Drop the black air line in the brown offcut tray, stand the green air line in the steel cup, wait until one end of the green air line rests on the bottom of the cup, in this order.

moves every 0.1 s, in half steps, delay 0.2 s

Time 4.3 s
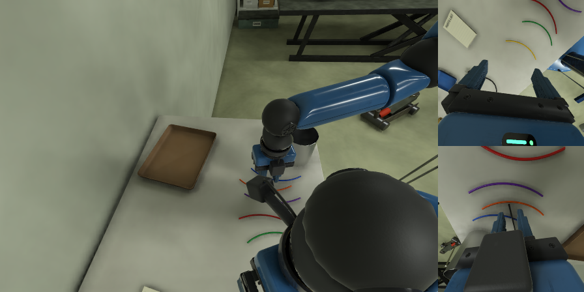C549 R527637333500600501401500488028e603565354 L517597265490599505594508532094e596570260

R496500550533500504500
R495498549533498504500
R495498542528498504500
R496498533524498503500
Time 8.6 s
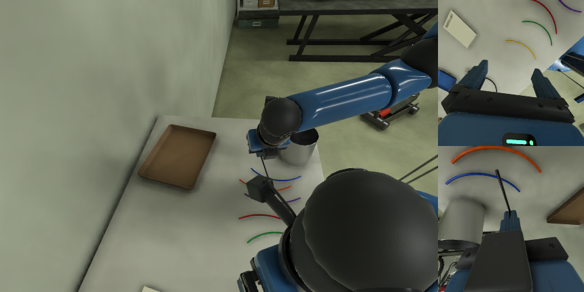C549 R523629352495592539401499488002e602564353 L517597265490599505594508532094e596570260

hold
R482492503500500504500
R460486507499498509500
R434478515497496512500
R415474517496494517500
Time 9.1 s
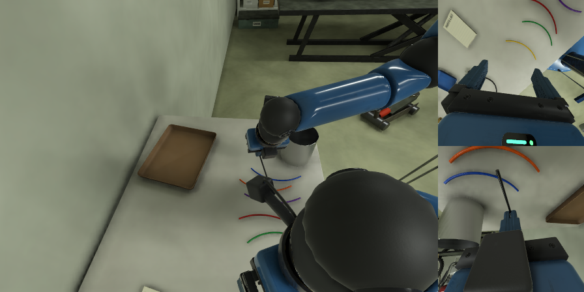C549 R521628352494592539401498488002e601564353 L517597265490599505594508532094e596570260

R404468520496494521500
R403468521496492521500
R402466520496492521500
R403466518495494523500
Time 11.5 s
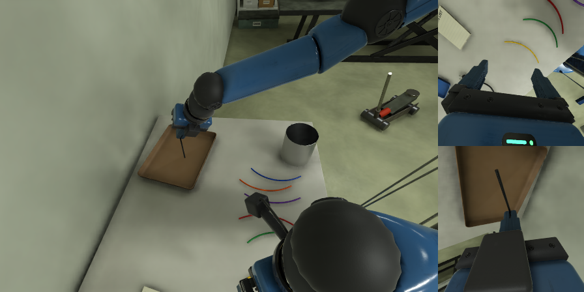C549 R464621364452583528412457477002e566540356 L517609265491599505594507532094e596579260

R500536500e503542499 L503536499e500538500
R500540500e500540500 L501538498e500540500
R500540500e500542500 L500540500e500542500
R500536500e504548500 L500536500e497540501
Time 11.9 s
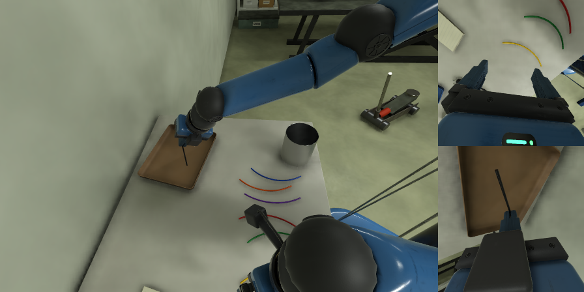C549 R464630364452583528413457477002e566549356 L517618265490599505594508532094e596588260

R500528500e512556500 L500528500e496538500
R502516501e509542501 L500516500e496526500
hold
hold
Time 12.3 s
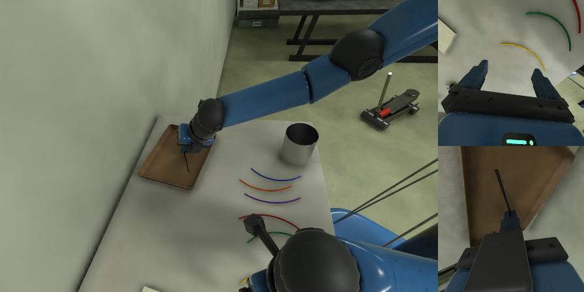C549 R464637364452583528412457477002e567560356 L517626265490599505594507532094e596597260

R501500498
hold
hold
R500500500500500500516
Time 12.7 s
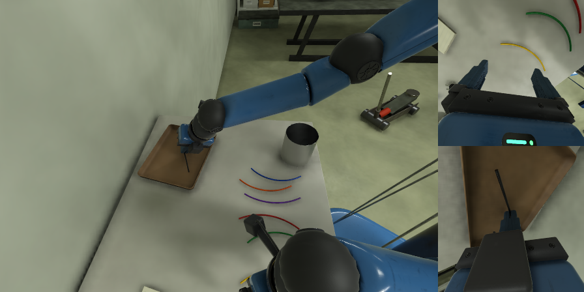C549 R464637364452583528413457477002e567562356 L517626265490599505594508532094e596598260

hold
hold
hold
hold
hold
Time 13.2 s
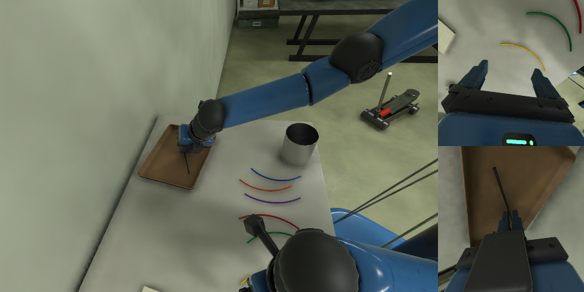C549 R464637364452583528413457477016e567562356 L517626265490599505594508532094e596598260

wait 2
R503478499497504501500 L496496483498500503500
R506458494491510499510 L493492467496500510500
R521458475485516498500 L492488457496498514500
R536468452478522498500 L490486453496498514500
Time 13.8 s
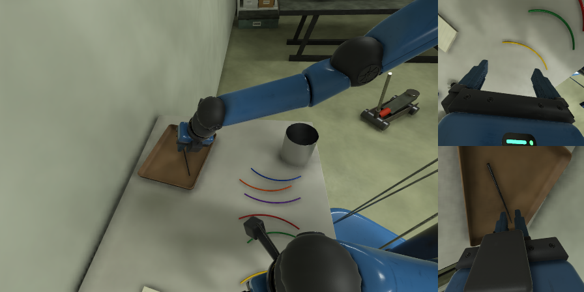C549 R464634364453584527412457480018e568564356 L516625263489599504594510532094e596599260

R545486436476526497500 L489488450494498513500
R548498429476528497500 L489488450493498515500
R550502425473528497500 L489490450493500515500
R552504426473528497500 L488488452494500513500
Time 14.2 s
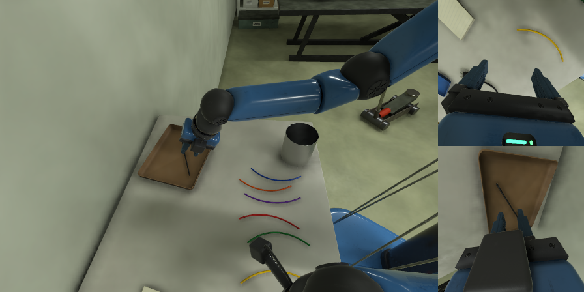C549 R470628355458588522410457499028e574571354 L514623254480598501592519533094e598599258

R551502428474528495500 L490490463496498510500
R549502427474528495500 L493494477497498508500
R549502427473528497500 L498498489
R551502428473528497500
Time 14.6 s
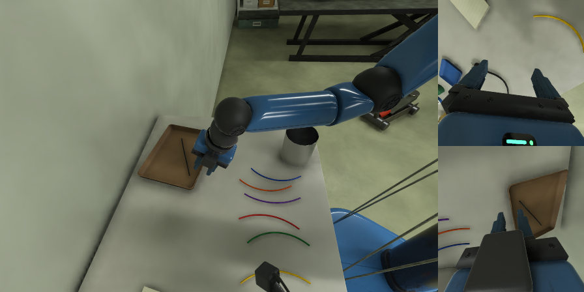C549 R481629339463592513412461527028e581577350 L511621244470595497590529533094e600600256

R549500427474526495500
R547502426474526495500 L502498501
R549502427473528497500
R549500427475528498500
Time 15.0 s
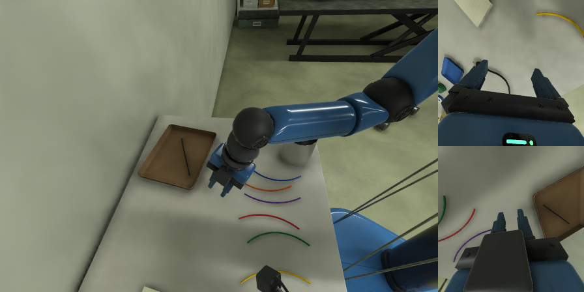C549 R494629320467595500421473554028e587582347 L511620242469595496589531533094e600600255

R549500427476526497500
R546500428474526495500
R543504433473526497500 L500500500
R540508440478524498500
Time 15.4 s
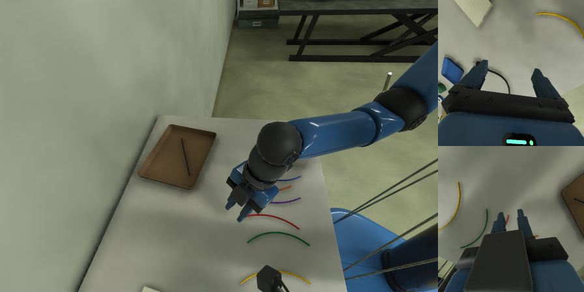C549 R504629304468594489434486574028e594586344 L511620242469595496589531533094e600600255

R526518460484516499500
R511526483491508499500
R502518497496504500500
hold
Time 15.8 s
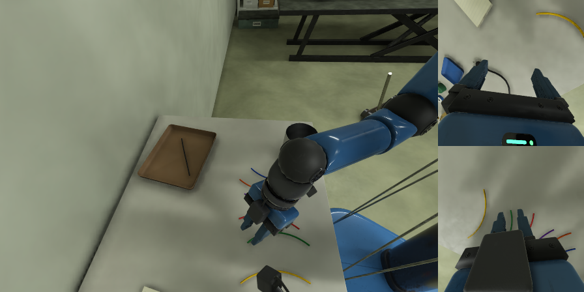C549 R511632293467592480446499584028e600589343 L511620242469595496589531533094e600600255

hold
hold
R497512498500502500494
R495524497498506499500
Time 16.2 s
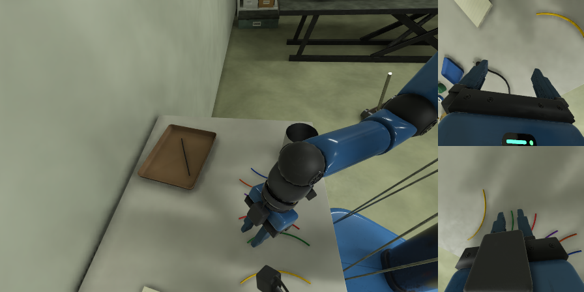C549 R511634293467592479447500585028e601590343 L511620242469595496589531533094e600600255

R495526497
R498522499500502500500
R500518500
R500514500
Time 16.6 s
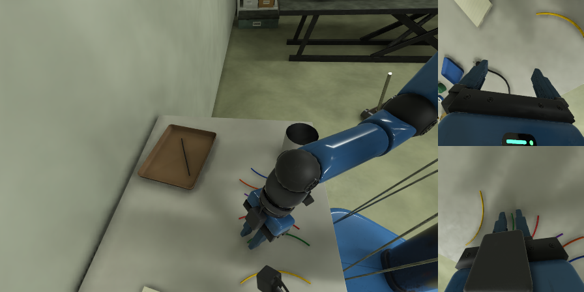C549 R510639292467592480449501586022e600589342 L511620242469595496589531533094e600600255

R500508500
hold
R500502500500500500478
hold
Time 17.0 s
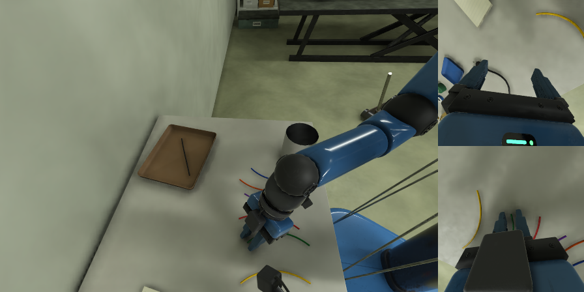C549 R510641292466592480449500586022e600589342 L511620242469595496589531533094e600600256

hold
hold
hold
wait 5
R500492500
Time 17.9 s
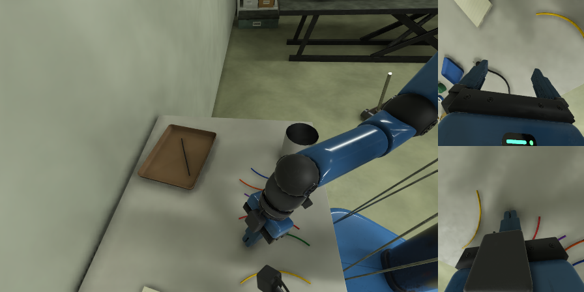C549 R510641293466592480450500586002e600589342 L511620242469595496589531533094e600600256

R501474498
R506448499
R515426495
R521418492
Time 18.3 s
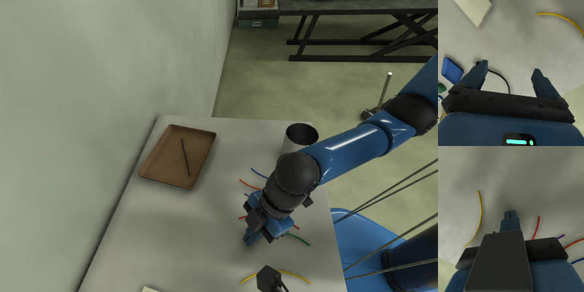C549 R511639292466592480449500586001e600589342 L511620242469595496589531533094e600600255

R524422492
R521440492
R515462495
R507480497
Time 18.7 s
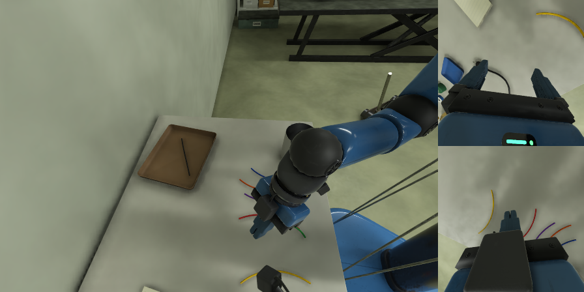C549 R515622291466592480449500586001e601589342 L511620242469595496589531533094e600600255

hold
R500498500
hold
hold
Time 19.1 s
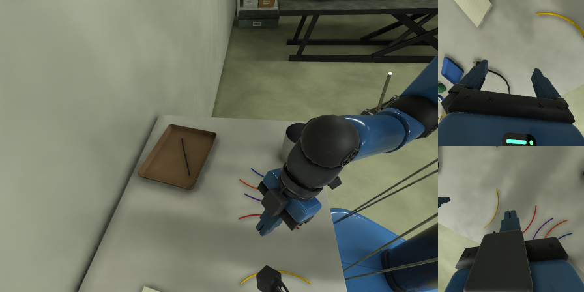C549 R517616290466592480450500586001e601589341 L511620242469595496589531533094e600600255

hold
hold
hold
hold
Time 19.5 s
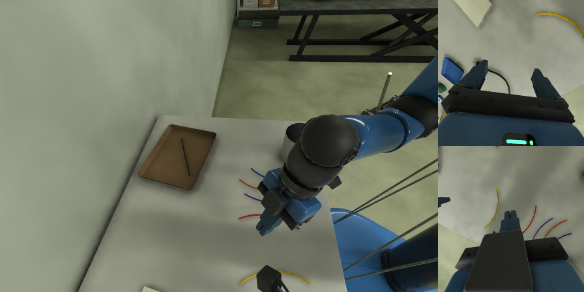C549 R517616290466592480449500586001e601589341 L511620242469595496589531533094e600600255

hold
hold
hold
hold
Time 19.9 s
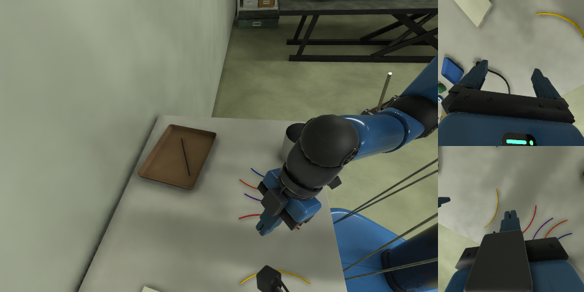C549 R517616290466592480449500586001e601589341 L511620242469595496589531533094e600600255

hold
hold
hold
hold
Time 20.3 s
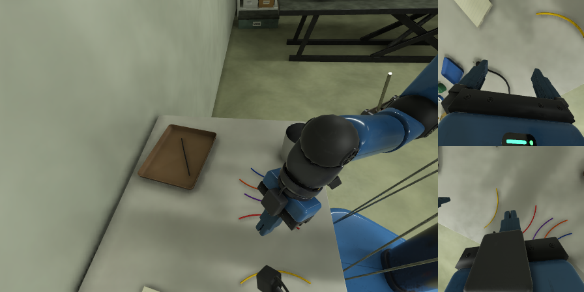C549 R517616290466592480449500586001e601589341 L511620242469595496589531533094e600600255

hold
hold
hold
hold
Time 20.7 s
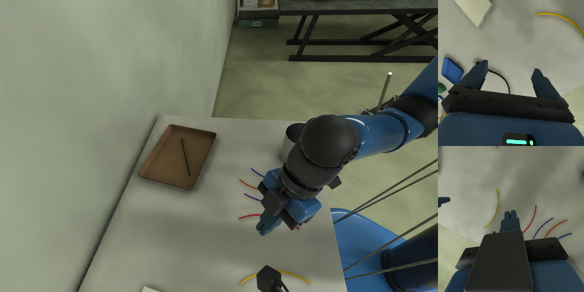C549 R517616290466592480449500586001e601589341 L511620242469595496589531533094e600600255

hold
hold
hold
hold
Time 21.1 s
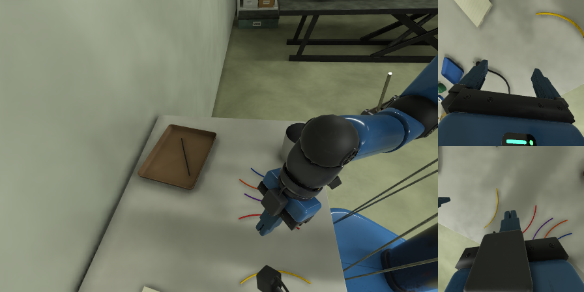C549 R517616290466592480449500586001e601589341 L511620242469595496589531533094e600600255

hold
hold
hold
hold
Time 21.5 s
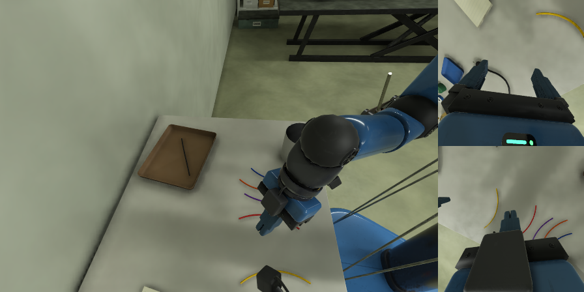C549 R517616290466592480449500586001e601589341 L511620242469595496589531533094e600600255

R505486515499500502500
R511472531497500505500
R518458547495502508500
R521446561494502510500
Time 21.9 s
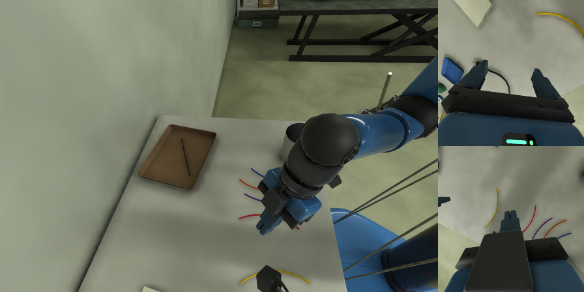C549 R517615292466592480449500586001e602590341 L511620242469595496589531533094e600600255

R522438569495500511500
R524436570495500511500
R522436569492500512500
R521438571492500512500
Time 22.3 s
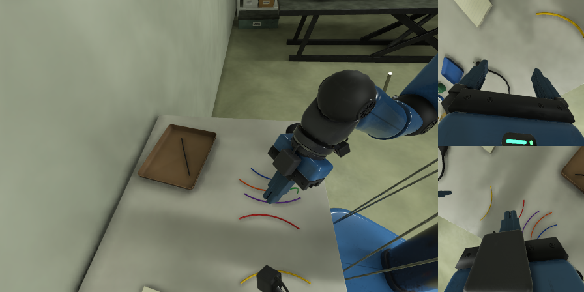C549 R521604304459588476450500587001e607594348 L511620242469595496589531533094e600600255

R523438572492500512500
R523440572494502513500
R525450573494502513500
R523458572492500512500
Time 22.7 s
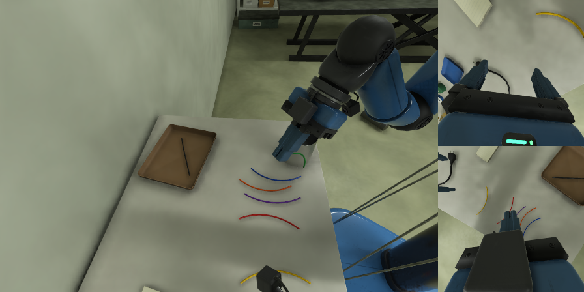C549 R526590320451582471450501587001e611596355 L511620242469595496589531533094e600600255

R523470572492500512500
R522480569494500513500
R523490567495500511500
R521496561494502510500
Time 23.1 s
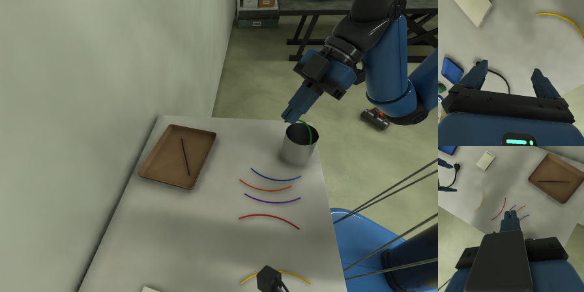C549 R532581335443575467450501587001e615599362 L511620242469595496589531533094e600600255

R515498543495502508500
R509498527
R504500512499500502500
hold
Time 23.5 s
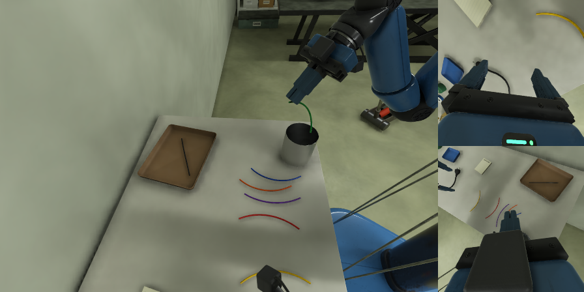C549 R536579348437569464451501587001e623601366 L511620242469595496589531533094e600600255

hold
hold
R495512508
R488526519
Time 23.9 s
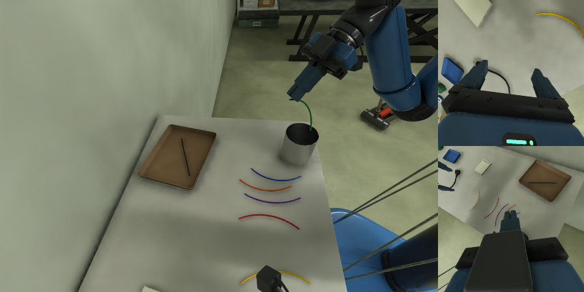C549 R537579350437568464451501587001e624601367 L511620242469595496589531533094e600600255

R488540519
R491550513
R501560506
R510566499
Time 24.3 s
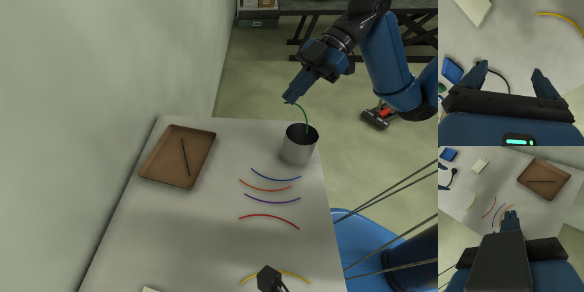C549 R535585353437568464451501587001e627602367 L511620242469595496589531533094e600600255

R519568500
R524564503
R521552504
R514538504
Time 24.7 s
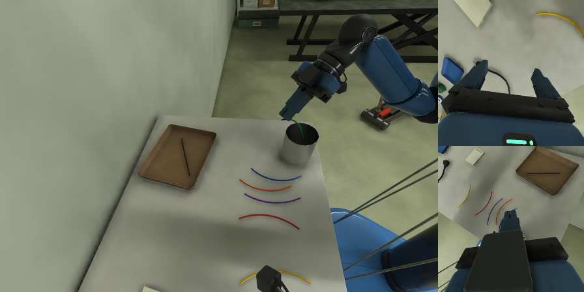C549 R535597353437568463451501587001e639603366 L511620242469595496589531533094e600600255

R508526503
R503518499
R500510500
hold
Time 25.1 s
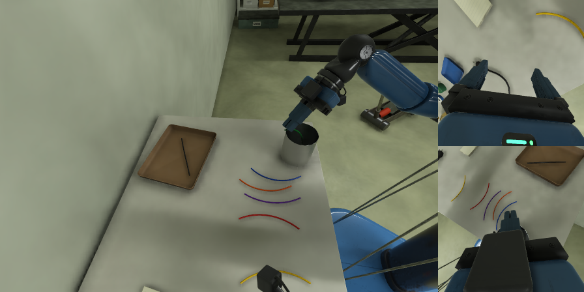C549 R539608354437568464451501587001e648603364 L511620242469595496589531533094e600600255

hold
hold
hold
hold
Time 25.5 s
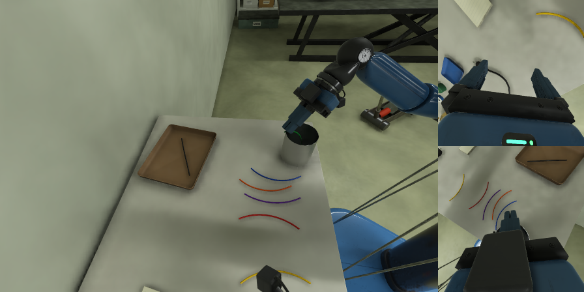C549 R539609354437568464451501587001e649603364 L511620242469595496589531533094e600600255

hold
hold
hold
hold
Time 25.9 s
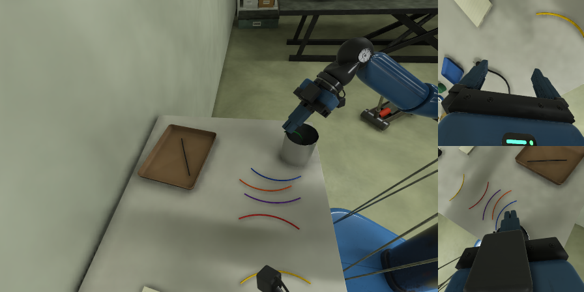C549 R539609354437568464451501587001e648603364 L511620242469595496589531533094e600600255

hold
hold
R501500498500500500527
hold
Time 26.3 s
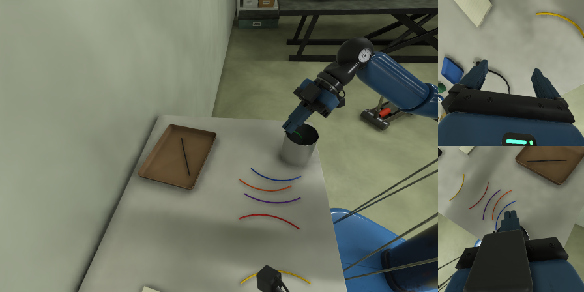C549 R539609354437568464451501587001e648603364 L511620242469595496589531533094e600600255

hold
hold
hold
hold
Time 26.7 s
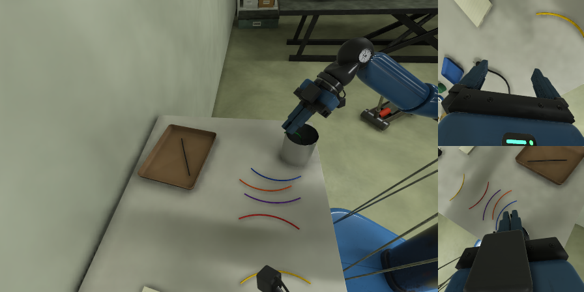C549 R539609354437568464451501587014e649603364 L511620242469595496589531533094e600600255

hold
R505486503
R513468509500500500517
R516452494503500495500
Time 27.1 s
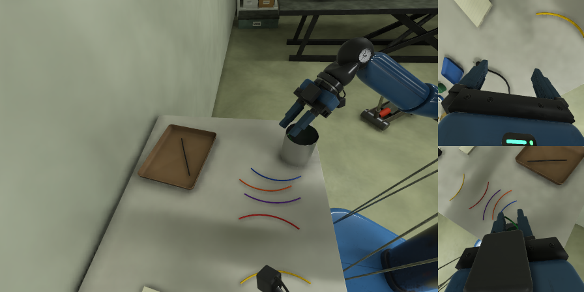C549 R540609354437568464451501587028e649603364 L511620242469595496589531533094e600600255

R510442466511502486500
R500450441516504479500
R488468426517504477500
R484482433515502481500
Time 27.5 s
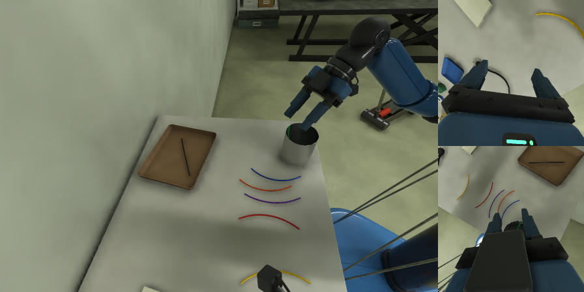C549 R542598350441574468452499588045e643603365 L511620242469595496589531533094e600600255

R489490455509502487500
R496494476
R502498494501500498500
hold
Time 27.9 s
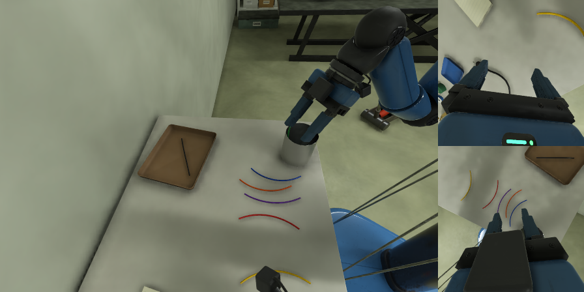C549 R539595337450583477454497589045e626601362 L511621242469595496589531533094e600600256

hold
hold
hold
hold
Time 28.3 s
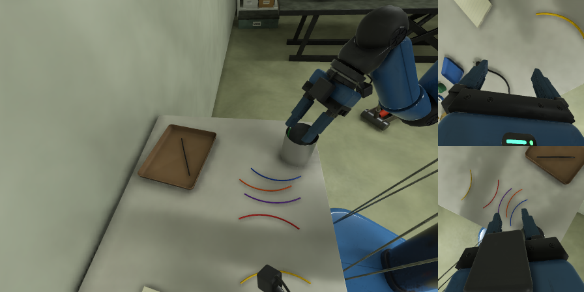C549 R540595337450584477454497589045e625601362 L511620242469595496589531533094e600600256

hold
hold
hold
hold
